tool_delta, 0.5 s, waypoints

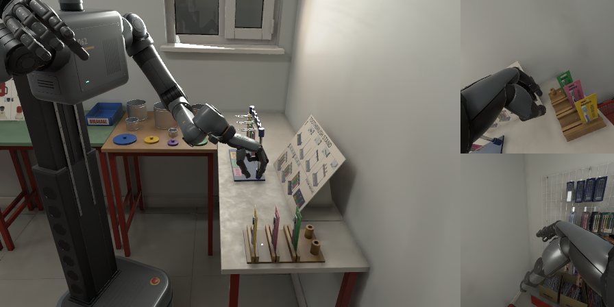R -265 101 562, 74 65 -15, 16 -39 -91, 96, tips 17 -13 122, 29 106 123, 6 107 125, -18 107 121. L 90 521 862, 21 97 -14, -98 20 -10, 21, tips 17 -28 124, 25 -66 125, 6 -66 125, -13 -40 66. Base. Camera 772, 1 47 88, 100 -3 0

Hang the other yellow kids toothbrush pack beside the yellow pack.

R500500500 L575509542489501503499t500500500i500500500m500500500r500500500 B500500500
